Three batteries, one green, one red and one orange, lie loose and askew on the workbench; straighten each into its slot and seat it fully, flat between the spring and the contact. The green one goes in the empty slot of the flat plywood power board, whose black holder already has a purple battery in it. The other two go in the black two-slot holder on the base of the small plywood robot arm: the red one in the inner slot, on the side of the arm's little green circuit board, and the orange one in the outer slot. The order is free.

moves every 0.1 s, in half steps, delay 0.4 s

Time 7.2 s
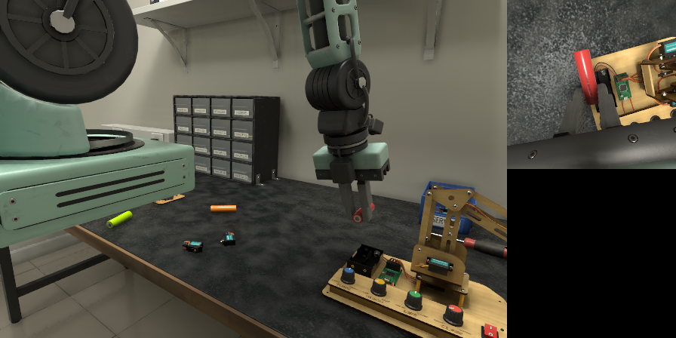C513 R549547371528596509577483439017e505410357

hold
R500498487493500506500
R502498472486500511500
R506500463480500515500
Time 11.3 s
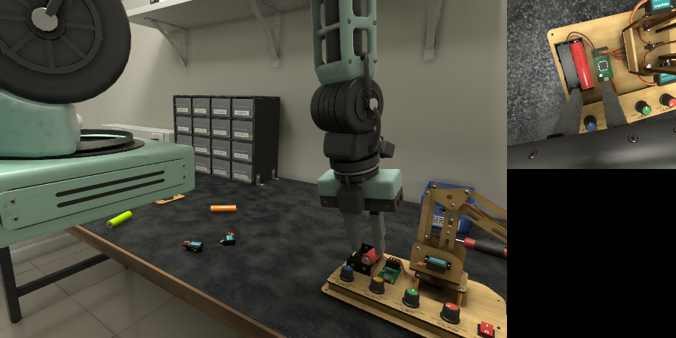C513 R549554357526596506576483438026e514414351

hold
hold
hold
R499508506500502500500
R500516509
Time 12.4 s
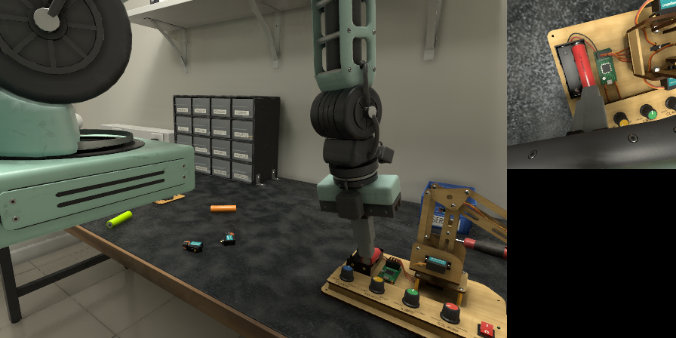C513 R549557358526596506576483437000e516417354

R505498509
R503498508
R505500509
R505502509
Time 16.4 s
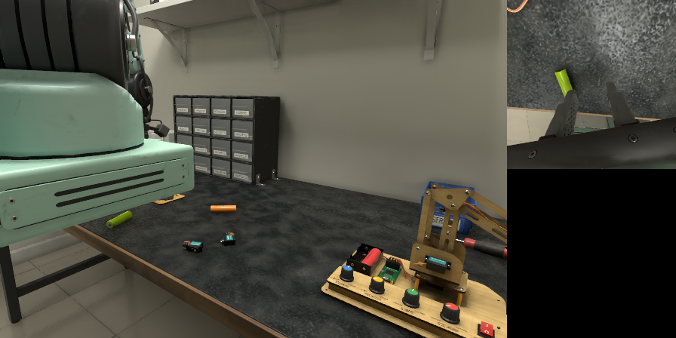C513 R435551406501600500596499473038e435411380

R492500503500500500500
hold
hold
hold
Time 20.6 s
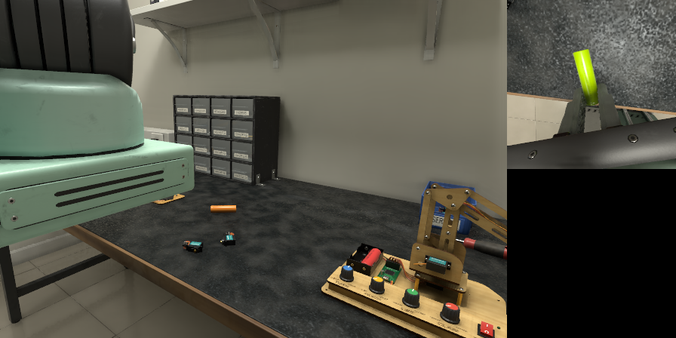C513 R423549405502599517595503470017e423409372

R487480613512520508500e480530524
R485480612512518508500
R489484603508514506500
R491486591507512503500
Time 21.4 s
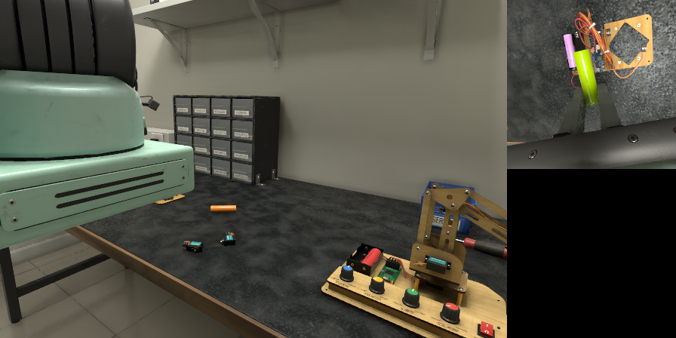C513 R417538448497596528584517449017e418417379

R499496511
hold
hold
hold
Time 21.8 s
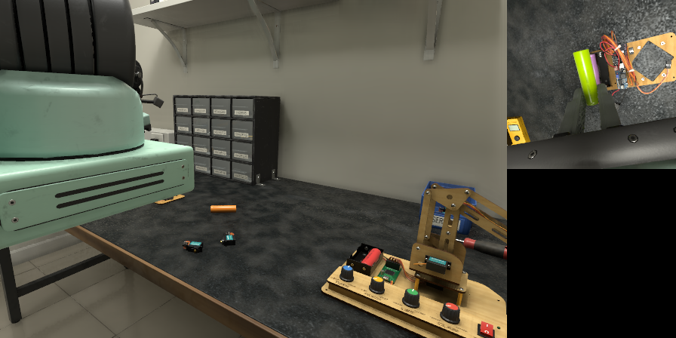C513 R415537463497595531581521445017e416422383

R496512494494500504500
R495528487486500511500
R494538484479500517500
R495540482474500519500
R493542481471500520500
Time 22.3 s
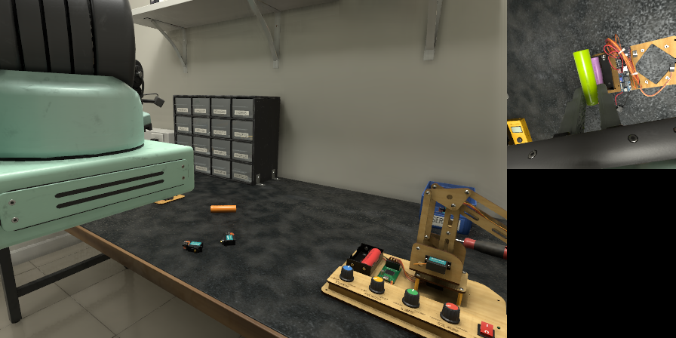C513 R415536465497595531581521445017e416423383

R494540484473500520500
R494538489478500518500
R497536492482500514500
R495532496
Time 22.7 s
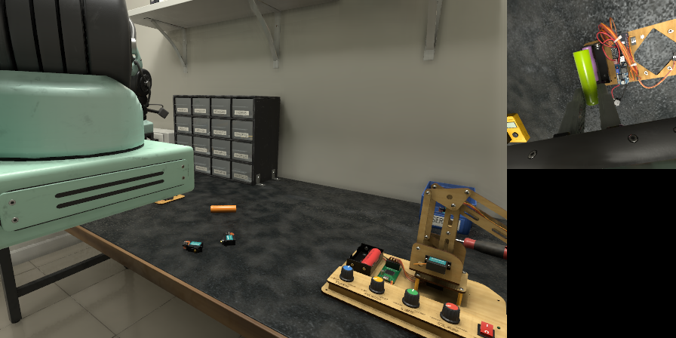C513 R414544462488598518579520442017e422427390

R499528497
R498526499
R502522501
R503516504
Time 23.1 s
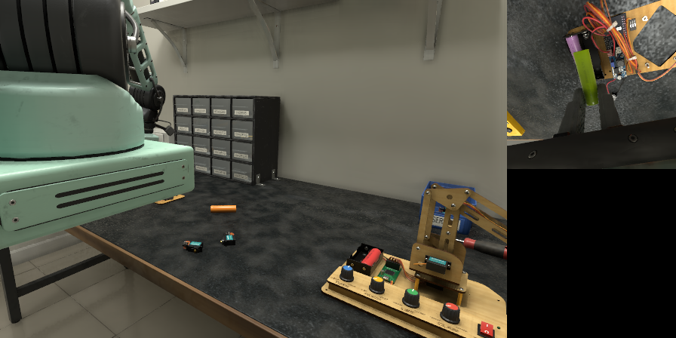C513 R413551460477597503576520438017e428435398

R505512504503500499500
R503510504
R503508504504498497500
R506504507506500496500
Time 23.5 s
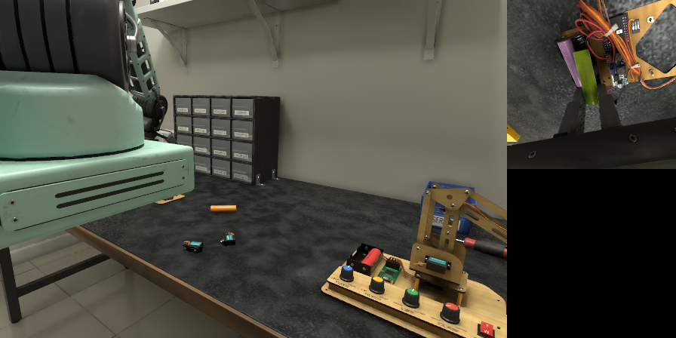C513 R413558460475597500576520438017e429439401

R505504509506500496500
R507504510506500496500
R506504507506500496500
R504502502506500496500
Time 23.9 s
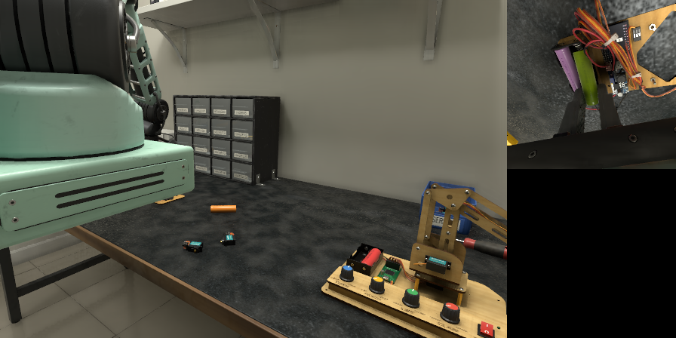C513 R414560461475597501576520438017e429441402

R502502501508500493515
R502502501507500494509
hold
hold
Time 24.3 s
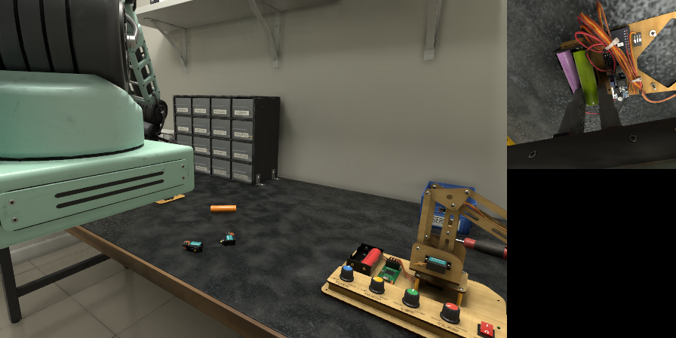C513 R415561462478597505577520439017e429441402

hold
hold
hold
R501490498
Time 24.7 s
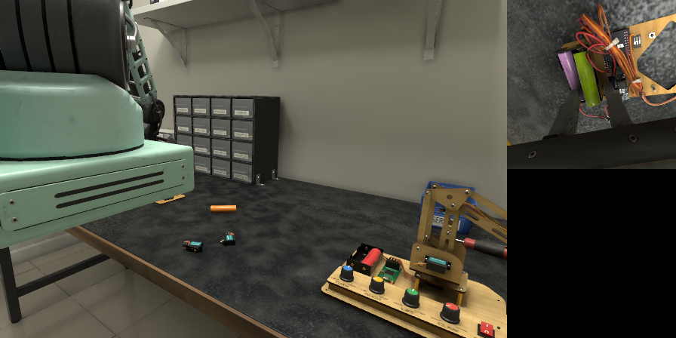C513 R415562462481598509577521440032e427440401

R502484496501500498500
R499478493508498488500
R493478488515498476500
R488476488521496470500
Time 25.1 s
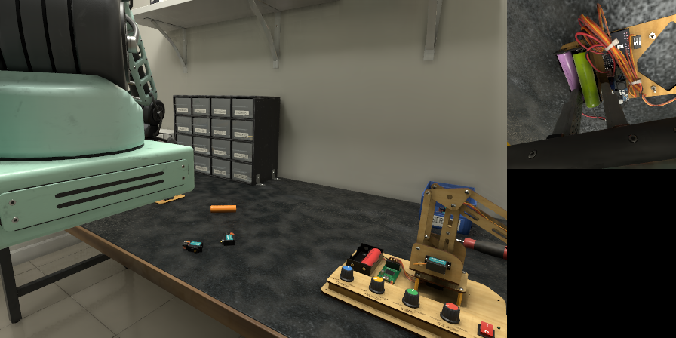C513 R415562462481598509577521440026e427440401

R490478489523496471500
R493484492516498481500
hold
hold
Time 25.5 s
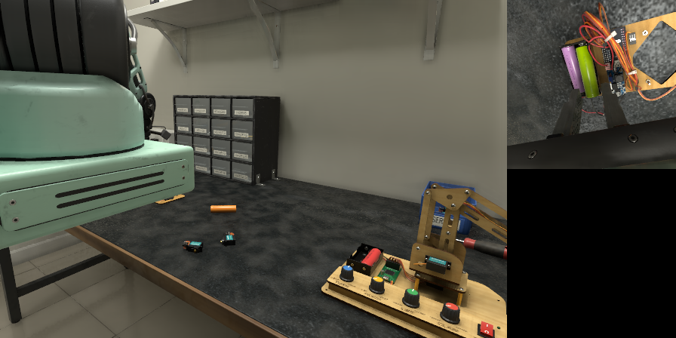C513 R414557461491598516580517442026e422436396

R501500498500500500474
hold
hold
hold
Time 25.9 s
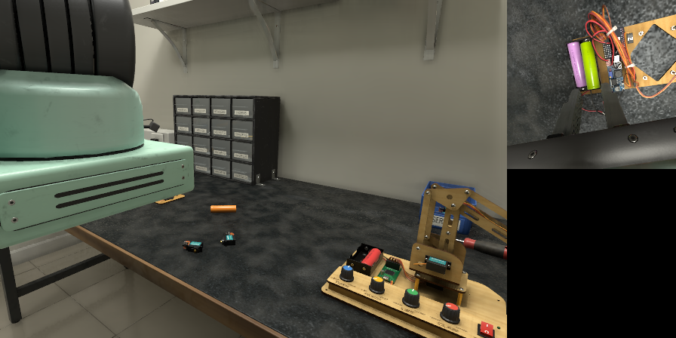C513 R414555460502597524582513445026e411434389

hold
hold
hold
hold
R499506502
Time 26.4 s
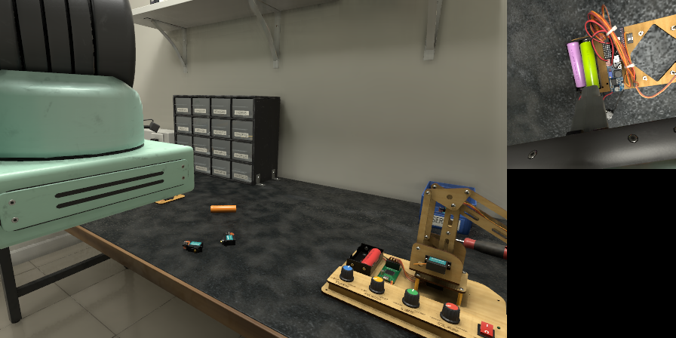C513 R413555460502597524582513445000e411434389

R500516504500502500500
R503520504
R503516504
R503510504
R504514506
R506514507
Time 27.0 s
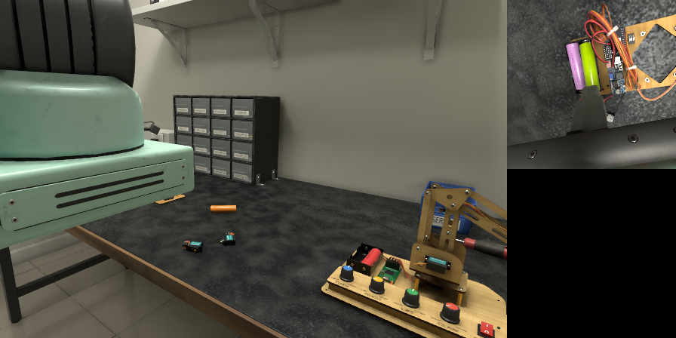C513 R414557461502597524582512444000e411435390

R507514508e495516506
R507500508e496508503
R506498507e500504504
R507498510e504504506
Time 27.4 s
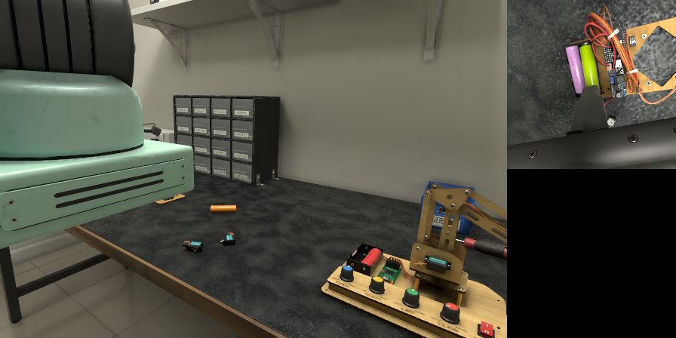C513 R414559462502597524582513444000e411436391

R505502509e506506507
R505508504
R504510502
R505510503
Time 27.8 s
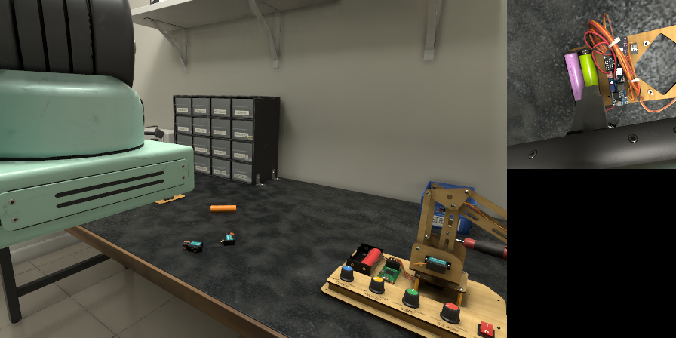C513 R416560464502597524582513444000e411439393

hold
hold
R504490497
R504468491501502498538
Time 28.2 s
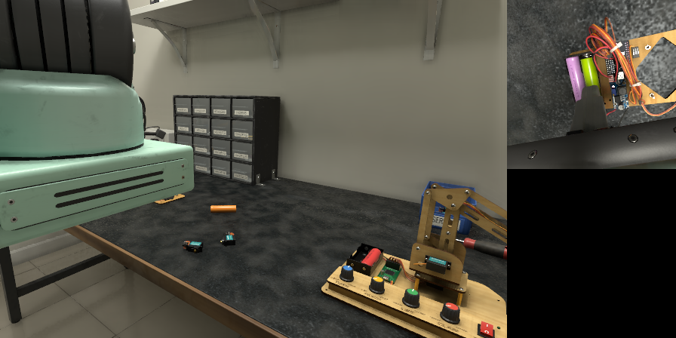C513 R416560464501597524582513444000e412440394

R508442482500506500500
R524430472498510499500
R554442461494520499500
R581462454491528500500
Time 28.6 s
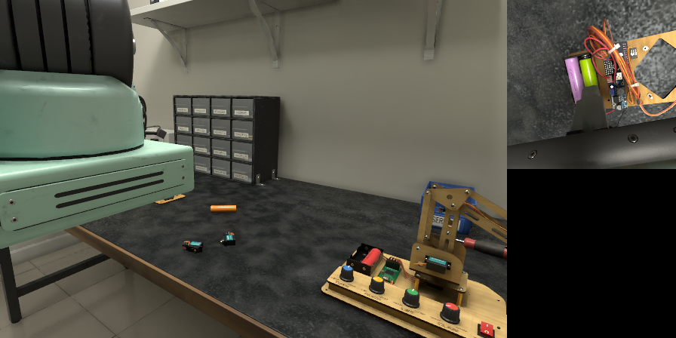C513 R417559464502597524582513444000e412439394

R601480450490534502500
R603494451489538504500
R604502452489540504500
R603506451489542506500
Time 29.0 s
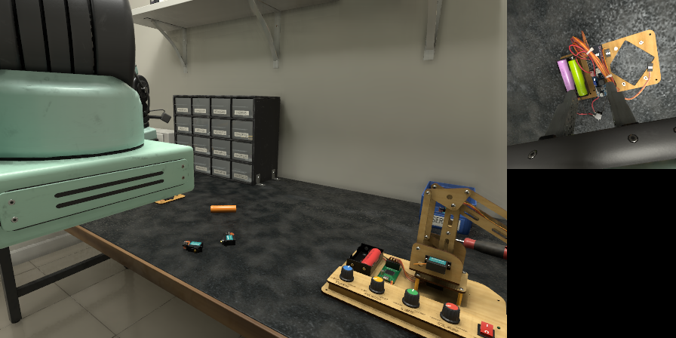C513 R425547458504598521575511435038e413429387

R601508450489542506500e543498516
R601512450490542507500e544502519
R597514448490538507500
R596516446492536507500
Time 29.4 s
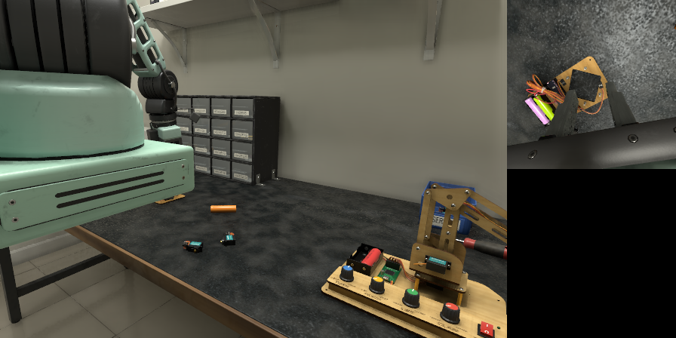C513 R446546448506599513554507416038e422424388

R587516450493530506500
R575514458496524505500
R558510465496518503500
R548508474497512501500
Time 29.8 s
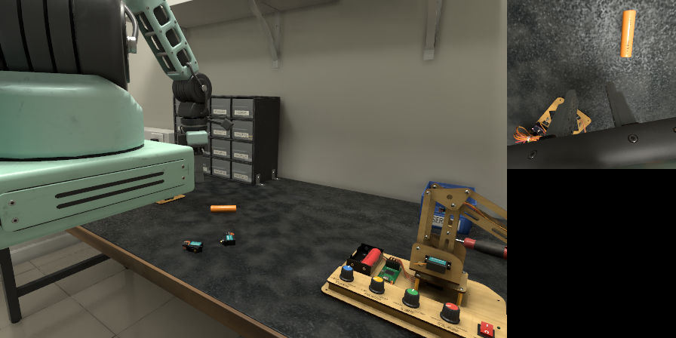C513 R467549437503600504527503404038e433423391

R533504482
R519502487500502500500
R508500493
hold
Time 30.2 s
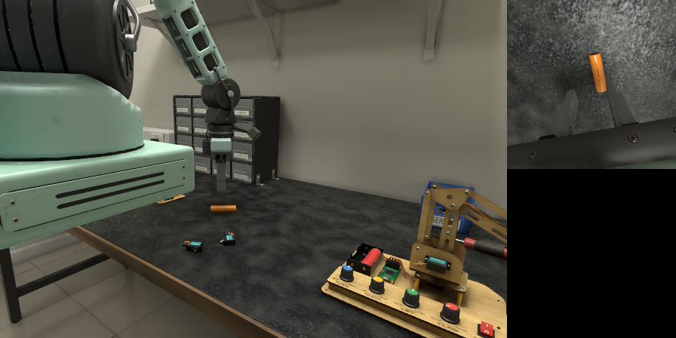C513 R482552429500600500511500401038e445424394

R500498500
hold
R498500499500500500496
R488504497500498496500
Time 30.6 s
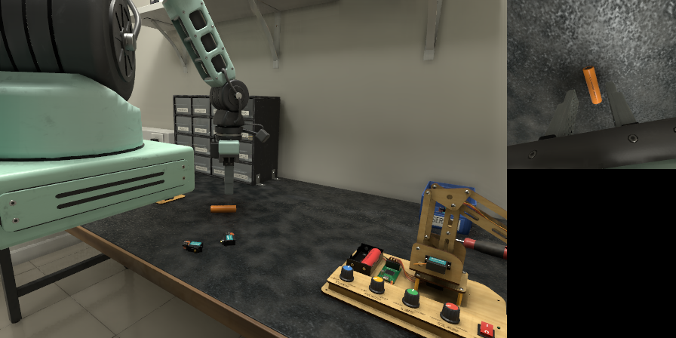C513 R486553427500600500509500400038e449424395

R478510496501498489500
R464518496501498483500
R460524497503498479500
R464534496502498481500
R478540496
R488540497500500496500
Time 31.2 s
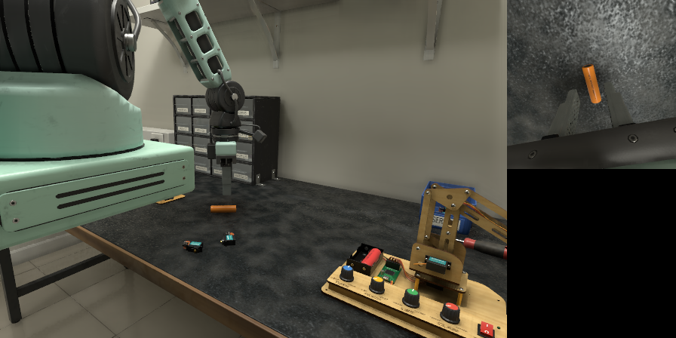C513 R484554427503600500510500401034e446424395

R498528499
R503518499
R503510499
R500504500
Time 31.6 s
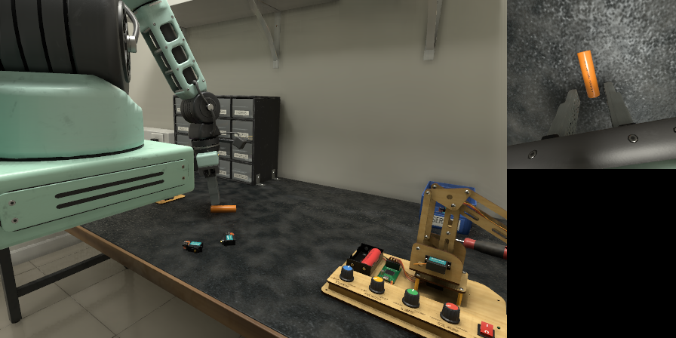C513 R478561426515599501511500401034e436429397

hold
hold
R499498497502500501466
hold
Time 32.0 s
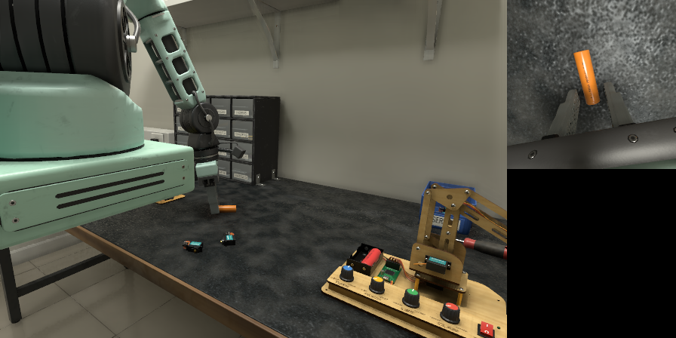C513 R478565426516599501511500401034e437433399

hold
hold
hold
R500500500
